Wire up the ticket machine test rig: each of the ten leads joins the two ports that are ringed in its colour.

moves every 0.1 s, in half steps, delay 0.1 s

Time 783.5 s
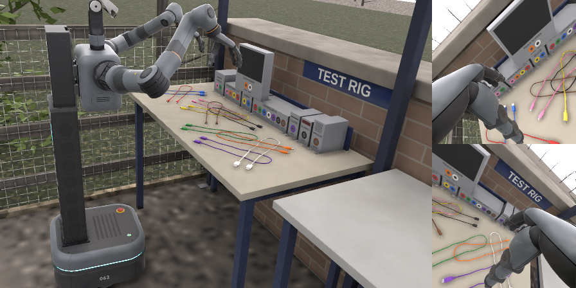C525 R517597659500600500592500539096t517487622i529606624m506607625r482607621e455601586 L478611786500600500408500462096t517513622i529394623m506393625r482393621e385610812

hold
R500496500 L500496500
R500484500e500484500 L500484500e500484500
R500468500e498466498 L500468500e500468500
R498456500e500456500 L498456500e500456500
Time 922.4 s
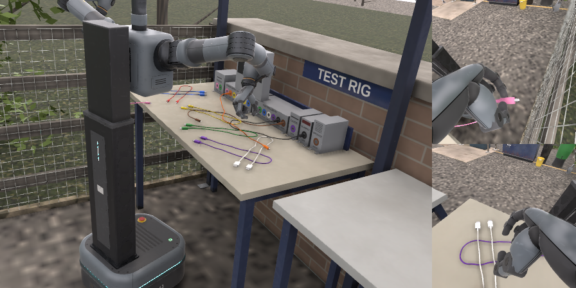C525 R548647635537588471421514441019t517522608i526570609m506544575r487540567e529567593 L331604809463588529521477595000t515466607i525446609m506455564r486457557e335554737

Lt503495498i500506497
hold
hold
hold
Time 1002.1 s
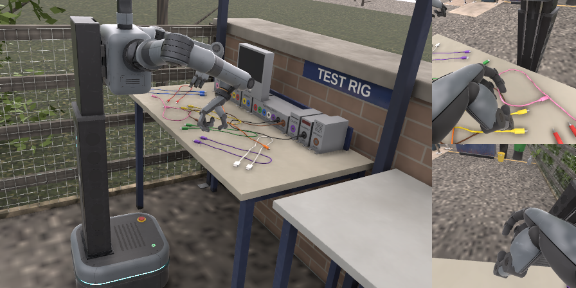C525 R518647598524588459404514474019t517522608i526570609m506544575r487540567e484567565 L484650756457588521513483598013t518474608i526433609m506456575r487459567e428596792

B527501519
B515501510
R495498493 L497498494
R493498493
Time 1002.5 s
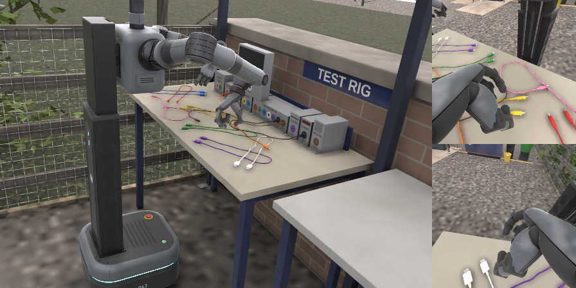C525 R527647606525588460405514470019t517522608i526570609m506544575r487540567e494567572 L488650763457588519509483598013t518474608i526433609m506456575r487459567e430596796

hold
hold
hold
L502520502502502500500 B500500500
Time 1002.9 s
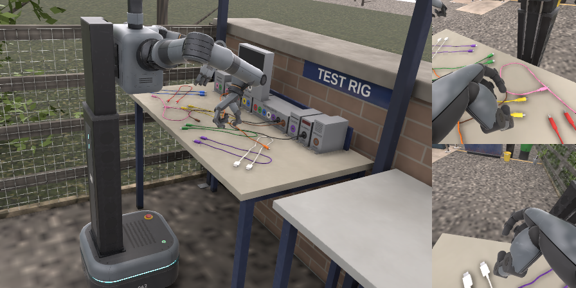C525 R526647605526588460405514471019t517522608i526570609m506544575r487540567e493567571 L487650761457588519509483598013t518474608i526433609m506456575r487459567e431596796

L498540500504502498500
L496566498504502496500
L496584500504504496500
L498588502504504496500
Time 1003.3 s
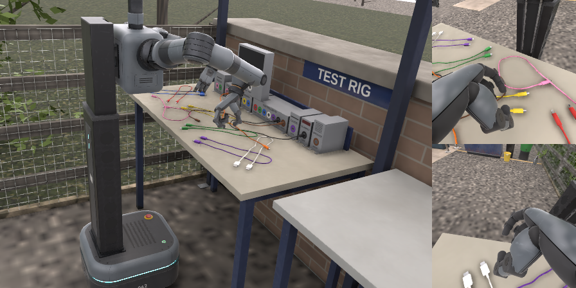C525 R526647604526588460405514471019t517522608i526570609m506544575r487540567e493567571 L487664761459588523511480597013t518474608i526433609m506456575r487459567e432601795

L500578502
L500558500502502498500
L500538500
L500518498
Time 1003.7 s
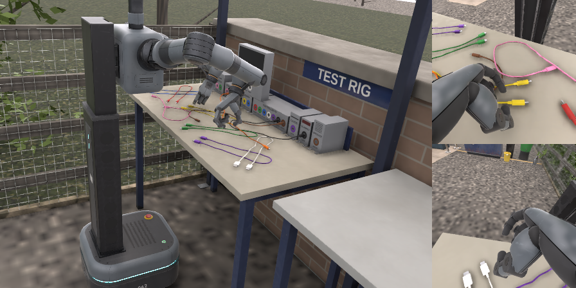C525 R526647605526588460405514471019t517522608i526570609m506544575r487540567e493567571 L487677762460588525512478597013t518474608i526433609m506456575r487459567e433606793

hold
hold
hold
L498500502
L494502503
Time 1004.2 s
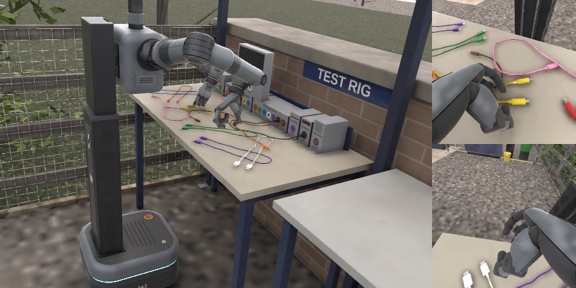C525 R526647605526588460405514471019t517522608i526570609m506544575r487540567e493567571 L487678762460588525512478597013t518474608i526433609m506456575r487459567e433607793

L490502503
L490504503
L490504501
L490504499
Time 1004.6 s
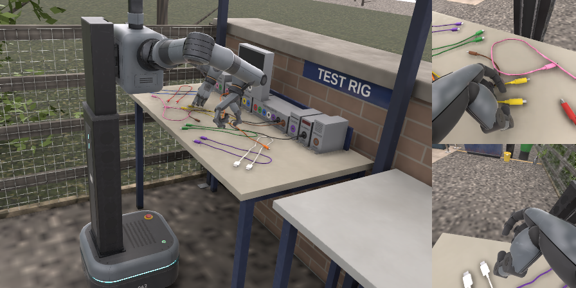C525 R526647605526588460405514471019t517522608i526570609m506544575r487540567e493567571 L485679762460588525512478597013t518474608i526433609m506456575r487459567e431606793

L492506499500502500500
L492506501
L492506503
L492508503
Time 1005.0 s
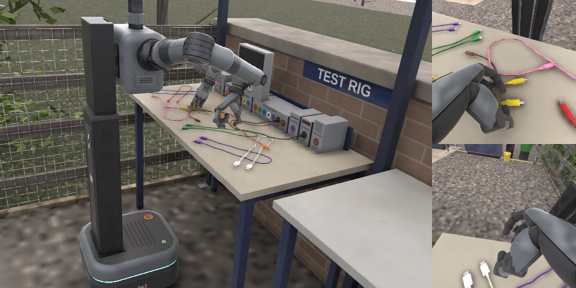C525 R526647605526588460405514471019t517522608i526570609m506544575r487540567e493567571 L483680762461588525513478597013t518474608i526433609m506456575r487459567e430607794

L494508503
L494508503
L496508502
L498510500
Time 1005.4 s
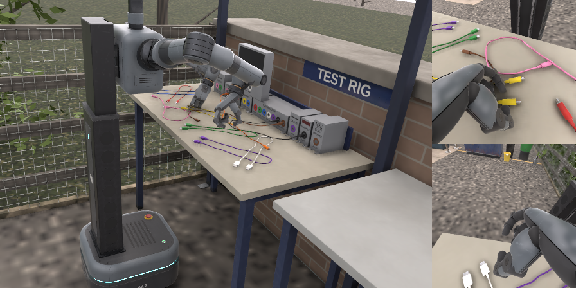C525 R526647605526588460405514471019t517522608i526570609m506544575r487540567e493567571 L482682763460588525513478597013t518474608i526433609m506456575r487459567e429607794

L498510500
L498508500
L500508500
L500508500
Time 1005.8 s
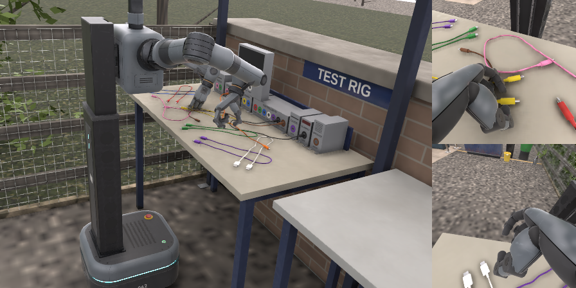C525 R526647605526588460405514471019t517522608i526570609m506544575r487540567e493567571 L482684763460588525513478597013t518474608i526433609m506456575r487459567e429608794

L500508502
L500500502
L500498502i500500501
hold
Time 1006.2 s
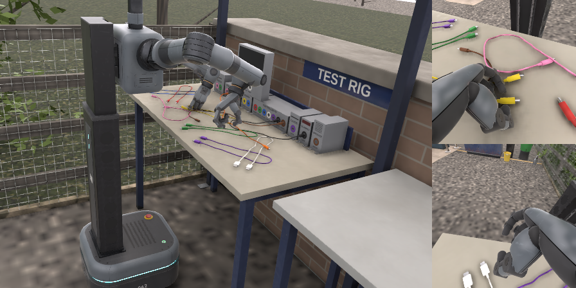C525 R526647604526588460405514471019t517522608i526570609m506544575r487540567e493567571 L481684763460588525513478597013t518474608i526433609m506456575r487459567e429608794

hold
hold
L500500500
hold
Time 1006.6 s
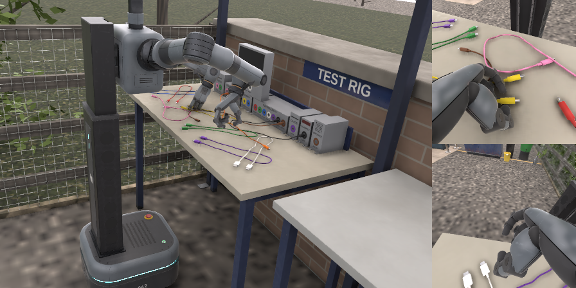C525 R526647605526588460405514471019t517522608i526570609m506544575r487540567e493567571 L482684763460588525513478597013t518474608i526434609m506456575r487459567e429608794

hold
hold
Li500499500
L500502500
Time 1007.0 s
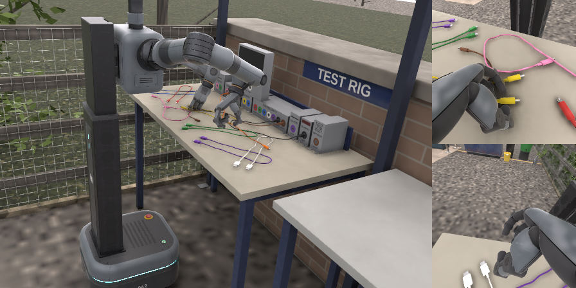C525 R526647605526588460405514471019t517522608i526570609m506544575r487540567e493567571 L482684763460588525513478597013t518474608i526434609m506456575r487459567e429608794

L500506500502502500500
L500510500
L500500500500500500500
hold
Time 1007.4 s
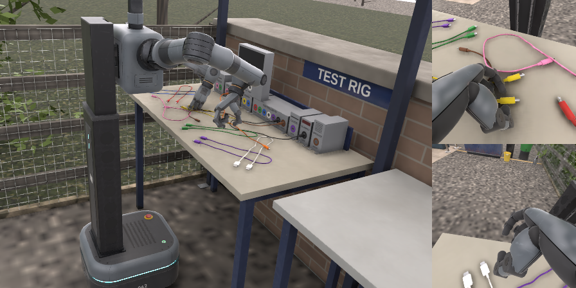C525 R526647604526588460405514471019t517522608i526570609m506544575r487540567e493567571 L482684763461588526514478596013t518474608i526434608m506456575r487459567e430608793

hold
hold
hold
hold
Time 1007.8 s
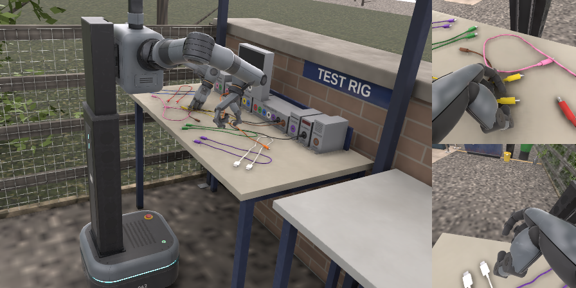C525 R526647605526588460405514471019t517522608i526570609m506544575r487540567e493567571 L482684763461588526513478597013t518474608i526433609m506456575r487459567e429608794

L500502500502500500500t500497500i500502500
L500504500t500495500i500505500
L500506502
L500508502i500504501
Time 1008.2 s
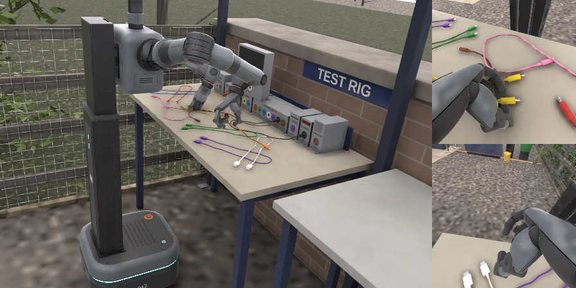C525 R526647605526588460405514471019t517522608i526570609m506544575r487540567e493567571 L482684763460588526513477596008t518471608i525437608m506456575r487459567e430608793

Li500504501
L500508502t500499500i500504501
Lt500498500i500504501
Lt500497500i500504501
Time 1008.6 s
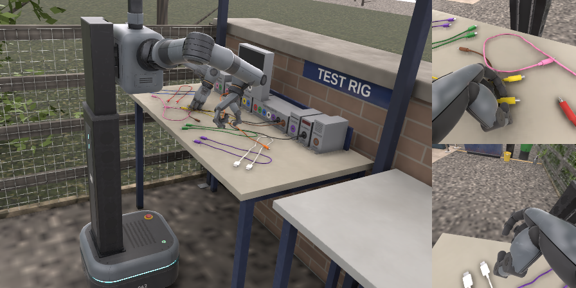C525 R526647604526588460405514471019t517522608i526570609m506544575r487540567e493567571 L482684763461588526513477596003t518469608i525442608m506456575r487460567e430608793

Lt500496499i500504500
Lt500500499i500501500
L498498504t500496498i500503498m500500499r500500499
L498488504t501492497i500506497m500500497r500500497
